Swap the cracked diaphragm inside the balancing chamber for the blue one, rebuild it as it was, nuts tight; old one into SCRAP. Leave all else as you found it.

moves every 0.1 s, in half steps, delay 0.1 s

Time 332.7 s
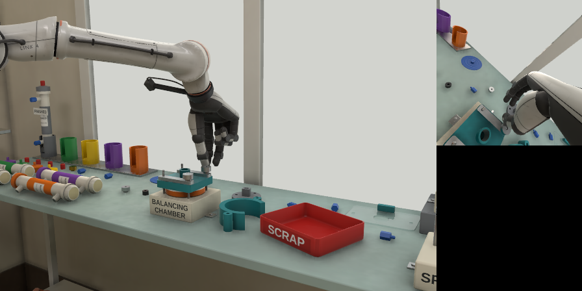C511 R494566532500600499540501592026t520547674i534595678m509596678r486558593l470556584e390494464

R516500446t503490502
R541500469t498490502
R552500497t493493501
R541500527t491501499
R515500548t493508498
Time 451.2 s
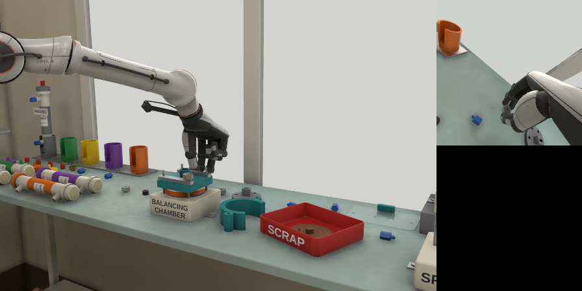C511 R490579560500600500546499589016t521547676i534584678m509584678r486558585l470558577e391498475

R487414468500496500500
R476438441500496500500r499501497l500501497
R468468419500496502500
R463490411500496502500r500502498
R461502407500496502500
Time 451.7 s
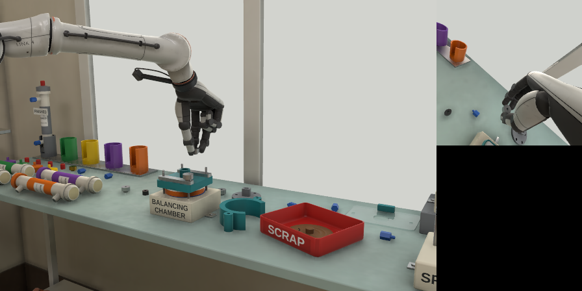C511 R485560547501600501542499591015t521547676i534584678m509584678r486559580l469559573e381490465

R463502411498496502500
R476502443498498502500
R491502480
hold
hold
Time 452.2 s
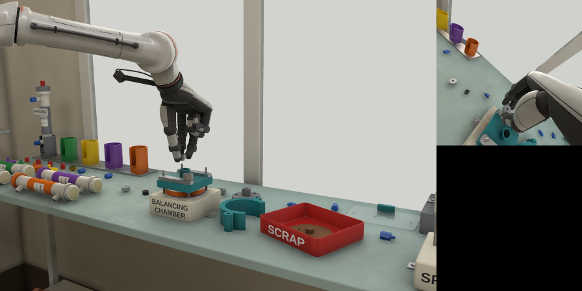C511 R478560532501600501541499591015t521547676i534584678m509584678r486560580l469559572e374487459

hold
hold
R498500498
R498502496
R498504496
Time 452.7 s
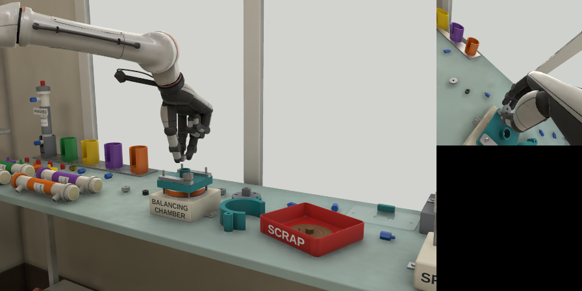C511 R478561532500600500540500591015t521547676i534584678m509584678r486560580l469559572e374487459

R498506498t500509498r500501499
R498508500
R498508500
R498508500
R498508498
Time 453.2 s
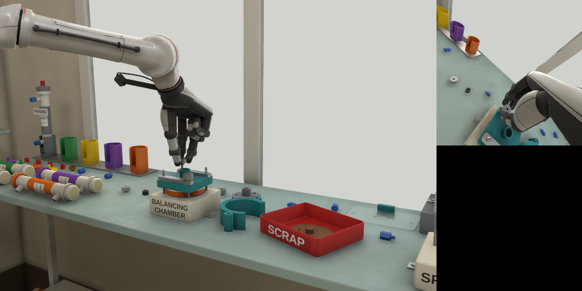C511 R478563532500600500540500591015t521547677i534583678m509584678r486561579l469559572e375487460

R498508498
R498508498
R498506498
hold
hold
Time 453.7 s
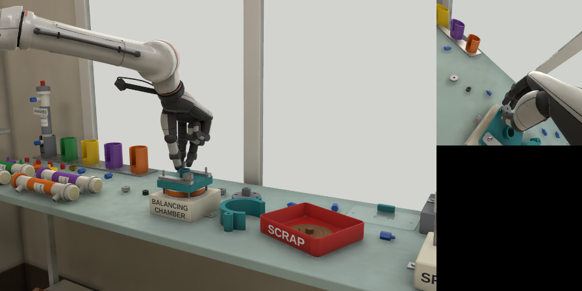C511 R478565532500600500540500591015t521547676i534584678m509584678r486561579l469559572e375487460

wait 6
Rt500504499i499497499m500498499
Rt500499500i500501500m500501500
hold
Rt500498500i500501500m500501500
Rt500498500i500502500m500502500
Rt500497500i500503500m500503500
R500498500t500492500i500511500m500510500r500499502l500499502
Rt501494500i500509500r500497509l501497508
Ri500505500m500505500r500498507l500498506
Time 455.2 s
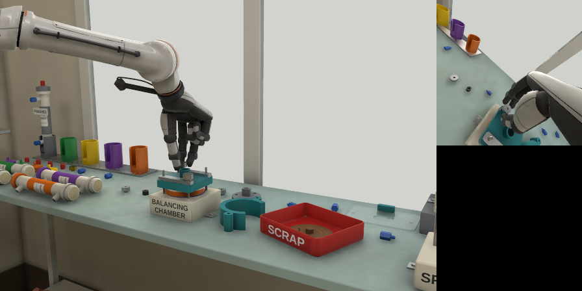C511 R478565532500600500541500591031t521540677i534593678m509593678r486560581l469558573e375487460

Rl500499503
Rr500498505l501498504
hold
R502500504r500498504l501499504
R506502512r500500503
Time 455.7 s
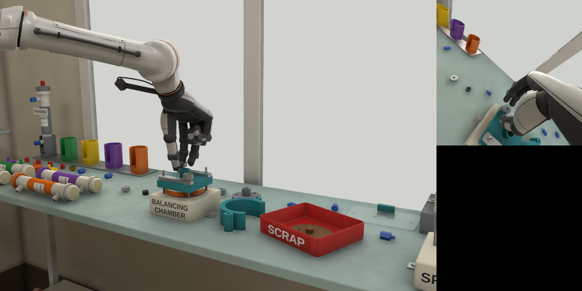C511 R478565532500600500541500591036t521538677i534595678m509596678r486556591l470554582e375487460

R497502526l500501502
R481500539
R489498548
R515498548t501506499
R541498529t499508499
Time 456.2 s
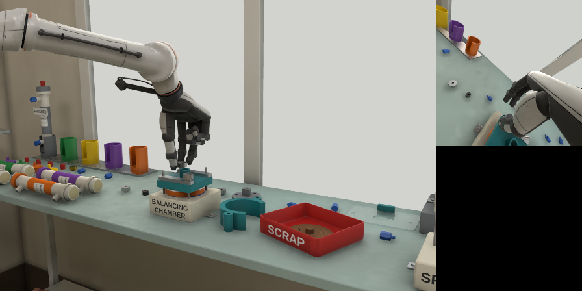C511 R477566541500600500541500591042t524532678i534595678m509596678r486557593l469555584e378489464

R554498500t496508499
R543498467t493504499
R518500446t493498500
R483500450t495495501
R457500467t498492502
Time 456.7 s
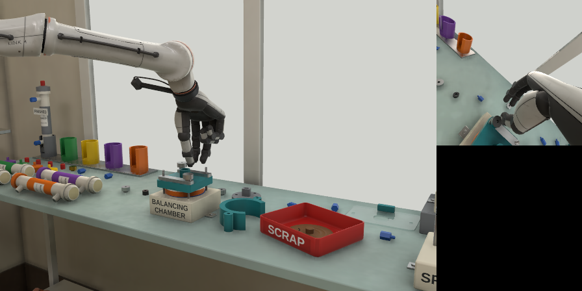C511 R486566537500600500541500591028t519546675i534595678m509596678r486557593l469555584e381490463

R448498499t501492501
R455498531t505494501
R479500547t507499500
R511500550t508506500
R539498529t504510499
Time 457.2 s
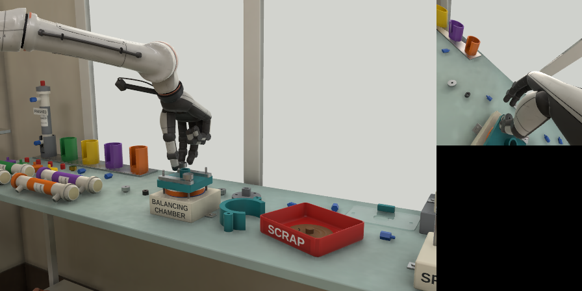C511 R478566541500600500541500591047t522527678i534595678m509595678r486557593l470555584e378489463

R554498500t498512498
R545498469t493510498
R522498447500498498500t488503499
R485502448t491496501
R457502465t495491502
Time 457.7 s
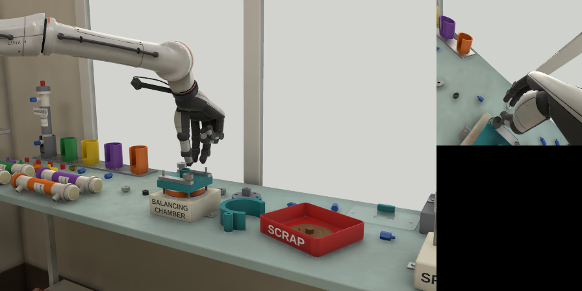C511 R486565538500600500541500591026t523548674i534595678m509595678r486557593l470555584e383491464

R448500497t499490502
R453498531t504492502
R479498547t507498501
R513498550t509505500
R539500531t505511499
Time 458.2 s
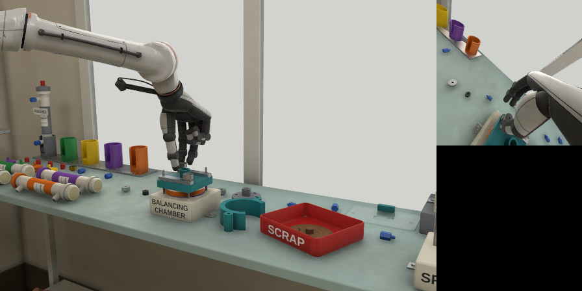C511 R477566539500600500540500592047t518527678i534595678m509595678r486557593l470555584e376488462

R554500502t498514498
R545498469t493512498
R524498445t488506499
R488502446t490497500
R457502465t494492502
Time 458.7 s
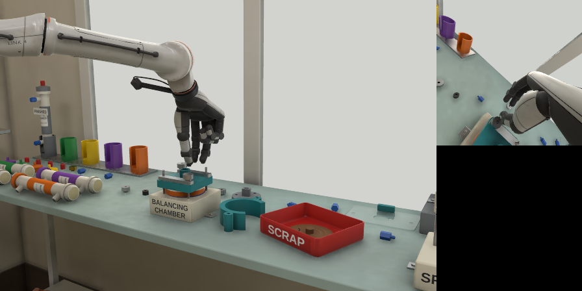C511 R486566537500600500541500591025t521549674i534595678m509595678r486557593l470555584e382490463

R448500499t498490502
R453498531t503492502
R477500549t507497501
R510500554t509505500
R539498533t506512499
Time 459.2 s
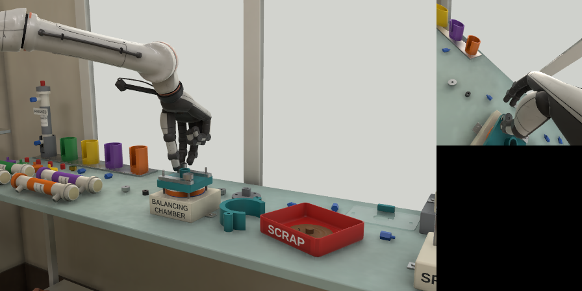C511 R477566541500600500540500591049t520525678i534595678m509595678r486557593l470555584e378489464

R556498500t499515498
R547498467t494512498
R522500445t490504499
R486500446t493498500
R455500465t496493501
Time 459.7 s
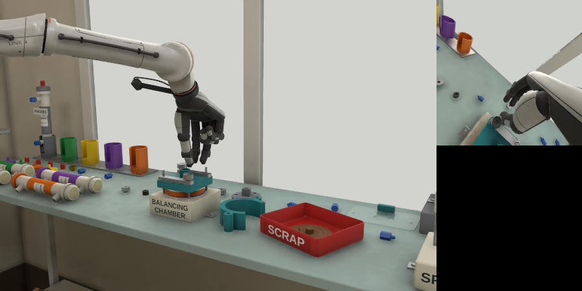C511 R486566537500600500541500591026t521548675i534595678m509595678r486557593l470555584e382490463

R454500483t499491502
R472500495t504491502
Rt506495501
R498498500t504497500
Rt502500500
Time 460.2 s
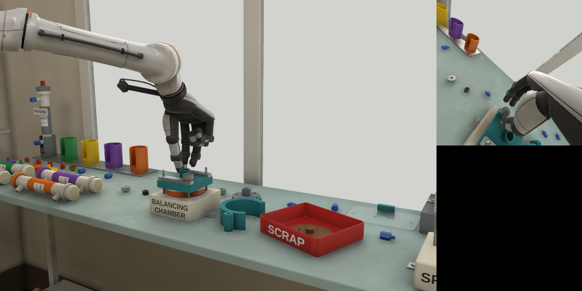C511 R480566534500600500540500592038t520536677i534595678m509595678r486557593l470555584e376488461

R490498512t501502500
R475498535
R487498550
R517498552t501505500
R543498529t499505499
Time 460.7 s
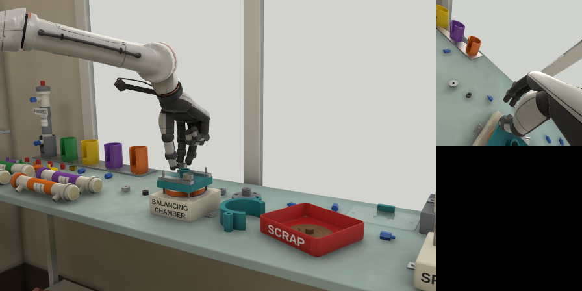C511 R477566541500600500540500591040t523534677i534595678m509595678r486557593l470555584e378489464

R556498498t496506499
R547498463t493504499
R522500441t493500500
R484498446t497497500
R453496465
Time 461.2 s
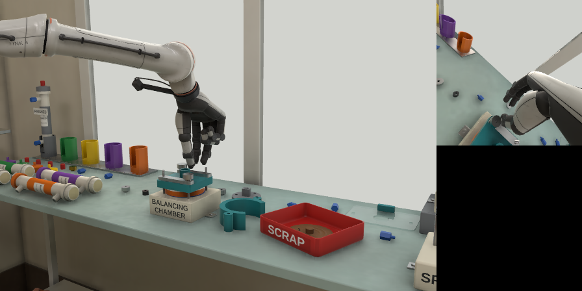C511 R487566538500600500540500592032t520542676i534595678m509595678r486557593l470555584e384491464

R444496500t502497501
R453498535
R481500551t505501500
R516500554t504506499
R545498531t501507499
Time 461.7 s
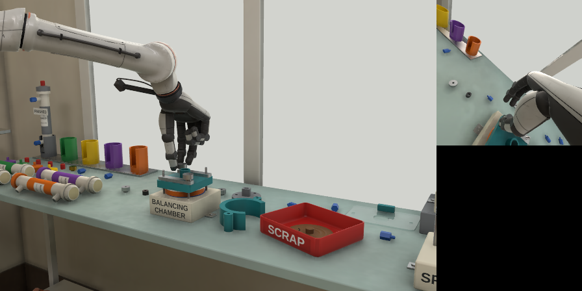C511 R477566540500600500540500591042t522532678i534595678m509595678r486557593l470555584e376488462

R556498500t498505499
R547498465t492506499
R526498443t487503499
R488500444t490495501
R453500463t496492501
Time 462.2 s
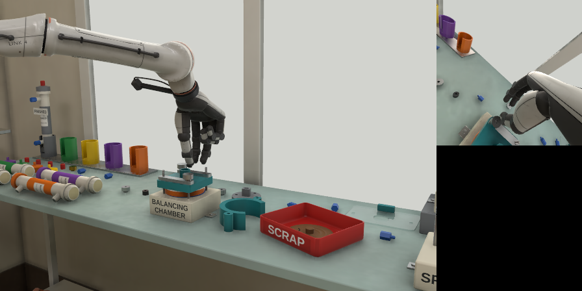C511 R486566536500600500541500591030t521544675i534595678m509595678r486557593l470555584e382490463

R451498481t499495501
R470498487t502496501
R490498492t503499501
Rt503500500
hold
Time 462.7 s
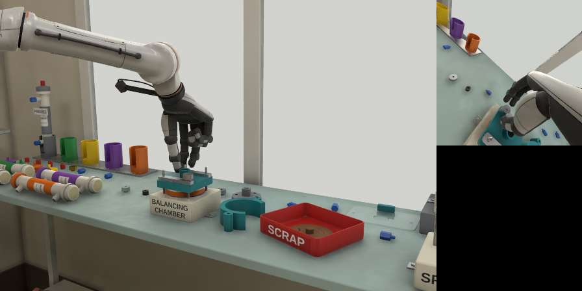C511 R479566532500600500540500591037t520537677i534595678m509595678r486557593l470555584e375487460

hold
R498498498t501501500i500498500m500499500
Rt500505500i500494500m500495500
Rt500505500i500493500
Rt500505500i500493500m500495500
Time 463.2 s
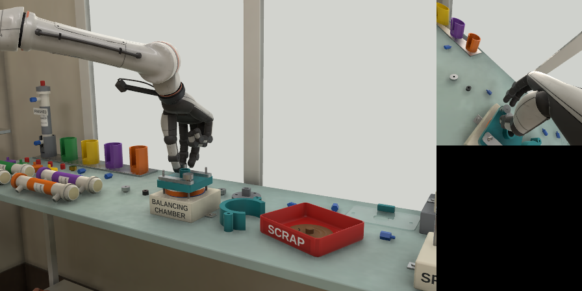C511 R479566532500600500540500592030t521540677i534591679m509592678r486557593l470555584e375487460

Rt500504500i500493500m500495500
Rt500504500i500493500m500495500
Rt500504500i499498499m500495500
Rt500501500m500495500
Rt500499500m500495500
